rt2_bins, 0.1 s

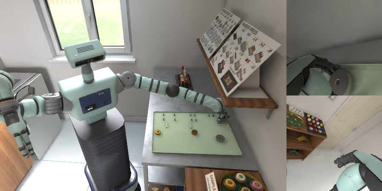R 455 -326 437, 0 0 -100, 100 0 0, 81, tips 13 -10 103, 18 89 104, 3 90 105. L 499 706 21, 0 0 -100, 21 -98 0, 61, tips 13 -2 104, 20 -76 105, 5 -76 105. Base. Camera 992 -209 874, -70 43 -57, 54 84 -4

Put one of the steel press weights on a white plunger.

0 128 128 128 128 128 128 0 128 128 128 128 128 128 128 128 128 128 128 127 128 128 128 100 128 126 128 128 133 128 128 132 128 128 128 128
